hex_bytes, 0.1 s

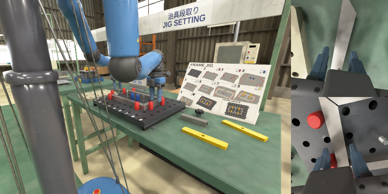R 57 227 728, 1 100 1, -71 0 70, 42. L -251 268 1193, 0 100 0, 77 0 64, 42. Base. Camera 306, 0 29 96, 100 0 0

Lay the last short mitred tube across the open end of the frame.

7F77CA7778047FD9608E580080484E8008008008DF800800800
